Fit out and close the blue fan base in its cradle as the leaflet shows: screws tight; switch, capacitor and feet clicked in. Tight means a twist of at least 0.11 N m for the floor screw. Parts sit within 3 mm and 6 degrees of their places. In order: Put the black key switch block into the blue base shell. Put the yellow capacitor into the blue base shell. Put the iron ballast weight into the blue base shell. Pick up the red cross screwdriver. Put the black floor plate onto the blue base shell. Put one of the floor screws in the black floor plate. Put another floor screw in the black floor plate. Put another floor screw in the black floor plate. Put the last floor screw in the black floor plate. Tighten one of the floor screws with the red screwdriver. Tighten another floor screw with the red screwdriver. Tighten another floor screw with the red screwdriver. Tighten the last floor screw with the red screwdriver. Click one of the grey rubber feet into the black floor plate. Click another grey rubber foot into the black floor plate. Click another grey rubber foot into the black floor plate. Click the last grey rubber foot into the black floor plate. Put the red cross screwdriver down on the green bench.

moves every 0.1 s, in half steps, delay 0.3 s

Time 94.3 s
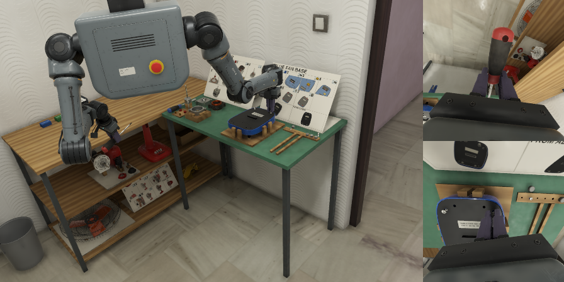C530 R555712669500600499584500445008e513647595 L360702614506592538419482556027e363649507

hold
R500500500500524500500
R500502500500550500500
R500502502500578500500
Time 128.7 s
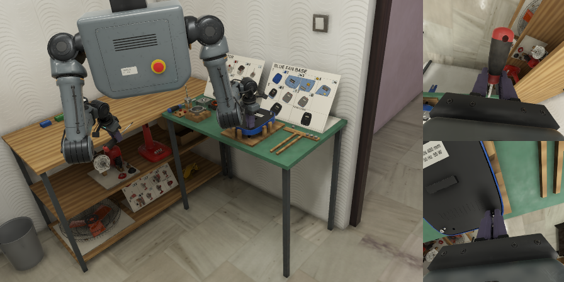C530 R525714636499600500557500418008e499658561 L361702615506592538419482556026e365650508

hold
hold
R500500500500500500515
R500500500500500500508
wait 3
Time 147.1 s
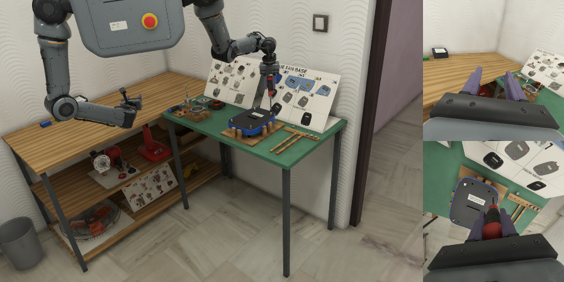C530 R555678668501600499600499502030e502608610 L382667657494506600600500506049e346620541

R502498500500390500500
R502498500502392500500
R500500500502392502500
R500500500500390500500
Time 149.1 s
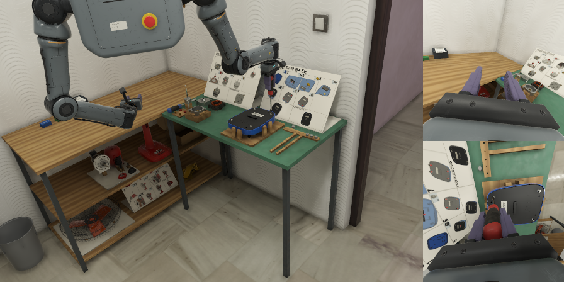C530 R554678668500600500452500412030e513613594 L382667658494506600600500506049e346620541

R500498500500414502500
R500500500500440500500
R500500500500468500500
hold
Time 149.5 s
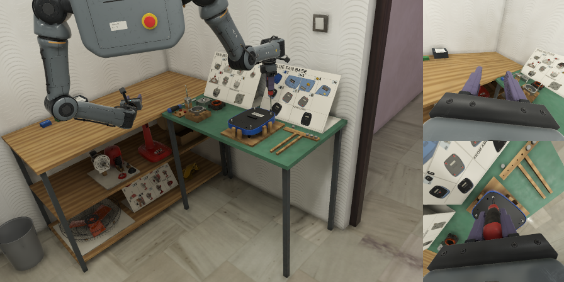C530 R555678668500600500530500405030e520610596 L382667658494506600600500506049e346620541

hold
hold
hold
hold
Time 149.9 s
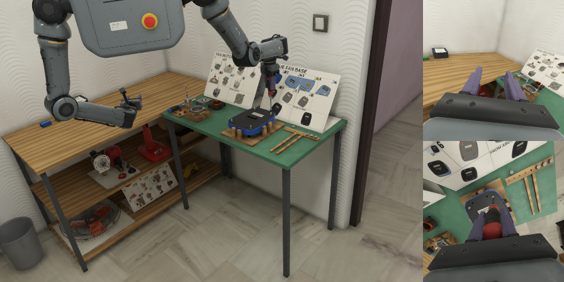C530 R555678668500600500549500413030e522609596 L382667658494506600600500506049e346620541

hold
R500508500
R500514500500504500500
R500510500500522500500
R500506500500548500500
R498506500500578500500
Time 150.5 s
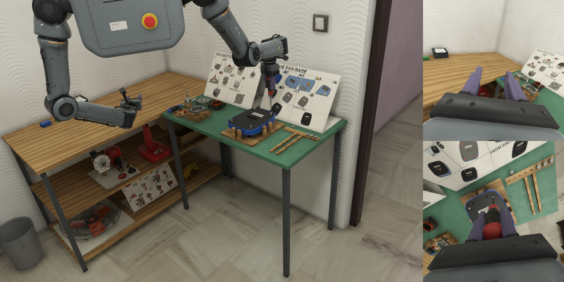C530 R555679668500600500548500413030e522609595 L382667658494506600600500506049e346620541

R498506500500600498500
R498506500502608500500
R498506500502610500500
R498506500502612500500
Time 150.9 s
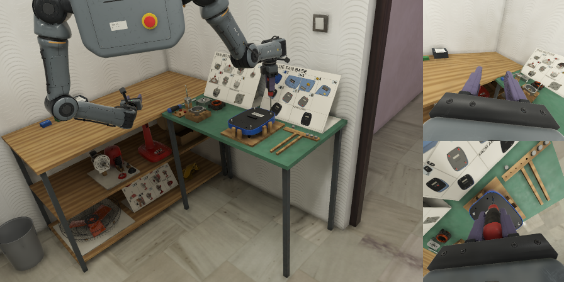C530 R555680669500600499516500401030e519610595 L382667658494506600600500506049e346620541

R498506500502612500500
R498506498502612500500
R500506500502612500500
R500506500502612500500
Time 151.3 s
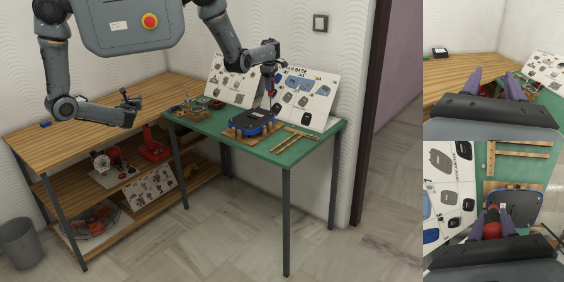C530 R555680669500600499430500428030e511614593 L382667658494506600600500506049e346620541

R500506500502612500500
R498506498502612498500
R498506498502612498500
R500506498502612500500
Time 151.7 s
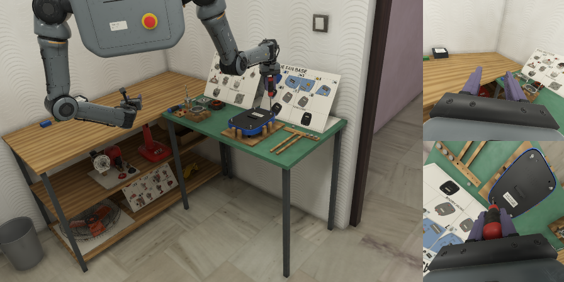C530 R555680669500600499400500504030e507615593 L382667658494506600600500506049e346620541

R500506500502612500500
R500506500502612498500
R500506498502612498500
R500506498502612500500
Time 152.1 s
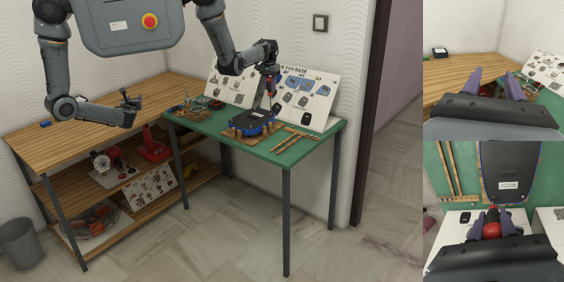C530 R555680669500600499436500577030e505615595 L382667658494506600600500506049e346620541

R500506498502612500500
R500506498502612500500
R500506498502612500500
R498506500500612500500
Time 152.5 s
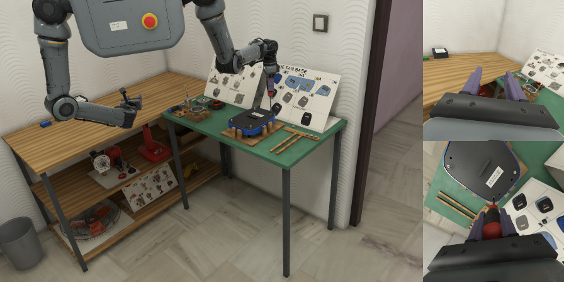C530 R555680669500600499504501600030e504614598 L382667658494506600600500506049e346620541

R498506500500610498500
R498506498500610498500
R498506498502612500500
R498506498502612500500
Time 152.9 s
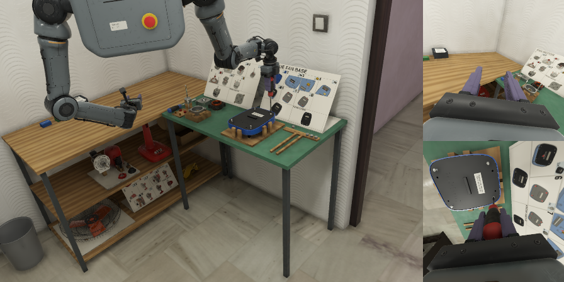C530 R555680669500600499583501555030e502609608 L382667658494506600600500506049e346620541

R498506498500612500500
R498506498500612500500
R498506498500608500500e485478529
R496506498500588500500
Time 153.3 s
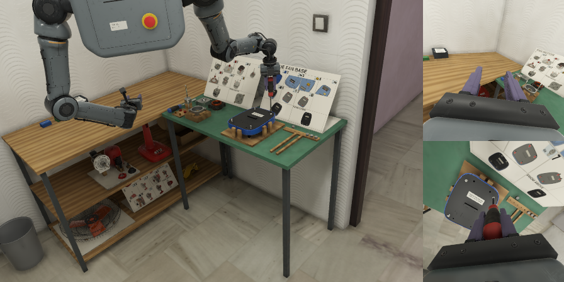C530 R555680669500600500597500475030e499603618 L382667658494506600600500506049e346620541

R496506498500564500500
R496506500500534500500
hold
R498506498
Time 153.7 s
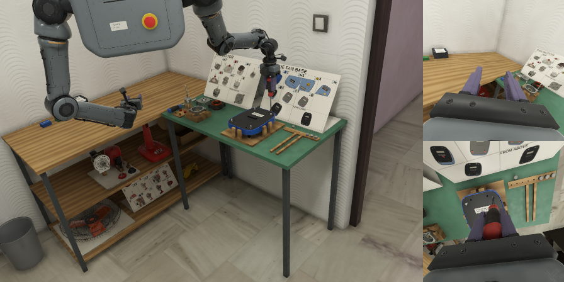C530 R555680669500600500557500418030e497599623 L382667658494506600600500506049e346620541

hold
R498504498
R498498500
R498490500500498500500
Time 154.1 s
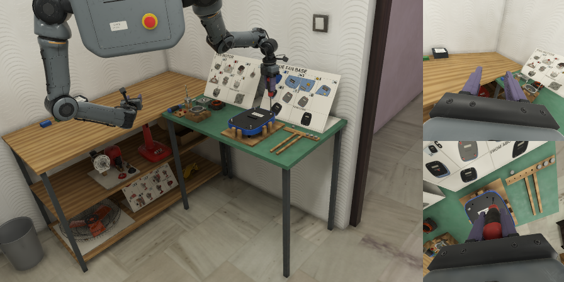C530 R555680669500600499549499413030e497598624 L382667658494506600600500506049e346620541

R498490500500478500500
R500496500500452500500
R500500498500422500500e510520477
R500500500500402502500
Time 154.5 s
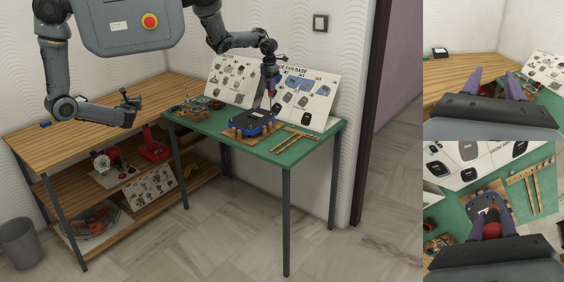C530 R555679669500600500551500414030e496599623 L382667658494506600600500506049e346620541

R500500500500392500500
R502498502502390500500e514528461
R500500500502390502500
R500500498500390500500
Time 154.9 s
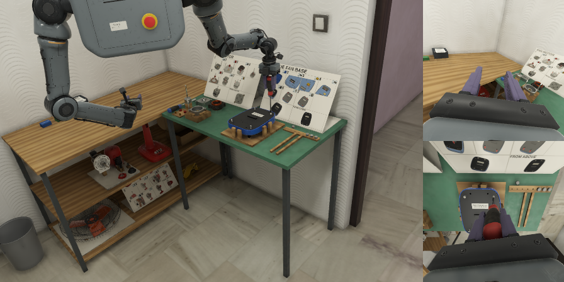C530 R555679669500600499592500460030e499603618 L382667657494506600600500506049e346620541

R502500500500392500500
R500500500500392500500
R500500500502390500500
R500500500502390502500
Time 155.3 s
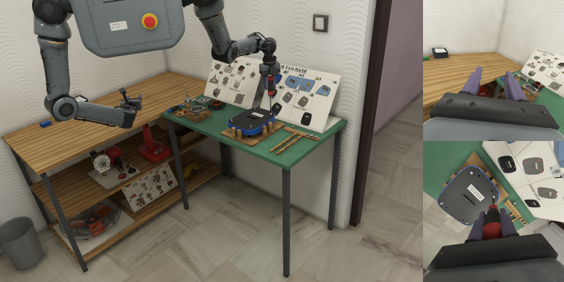C530 R555679669500600500591500542030e502609609 L382667658494506600600500506049e346620541

R500500500500392502500
R502498500500392500500
R502500500502390500500
R502500500502390500500
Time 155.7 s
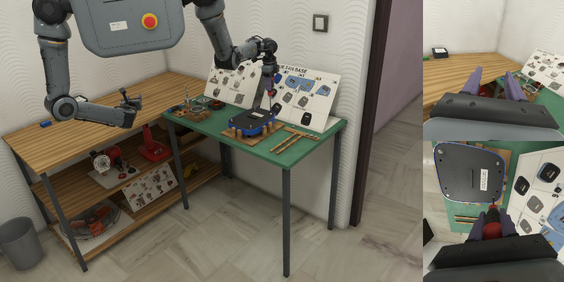C530 R554679669500600500530500596030e504613600 L382667657494506600600500506049e346620541

R500500500500392500500
R500500500500392500500
R500500500502392500500
R500498500502390500500
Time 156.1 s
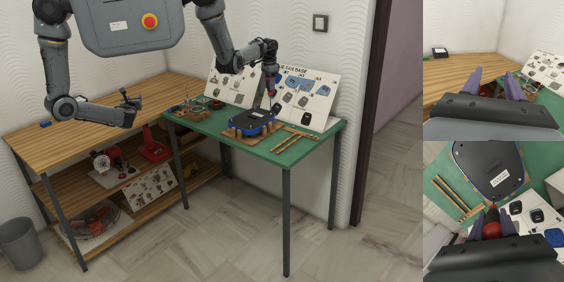C530 R555679669500600500449500586030e505615595 L382667657494506600600500506049e346620541

R500500500500390500500
R502500500500392500500
R500498500500392500500
R500500500500390500500
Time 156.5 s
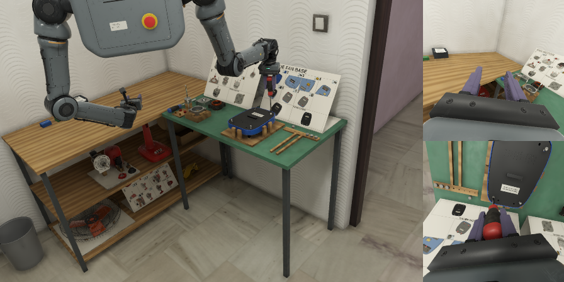C530 R554679669500600500402500519030e506616592 L382667657494506600600500506049e346620541

R500500500500390502500
R500500500500392502500
R500498502500392500500
R500500502500390500500
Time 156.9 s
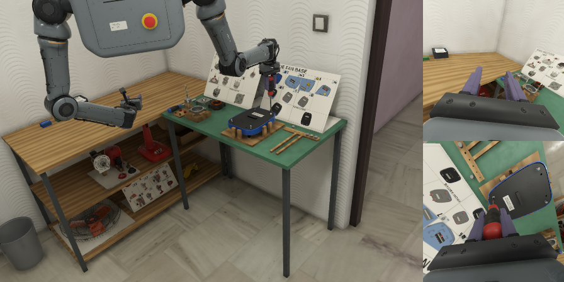C530 R555679668500600500420500440030e509615592 L382667657494506600600500506049e346620541

R502498502500390500500
R500498500500396500500
R500500498500414500500
R500500498500438502500
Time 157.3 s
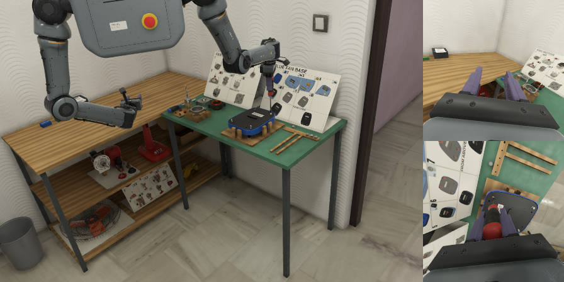C530 R555679669500600500491500400030e515613594 L382667657494506600600500506049e346620541

R500500500500468502500
R500500502500490500500
hold
hold
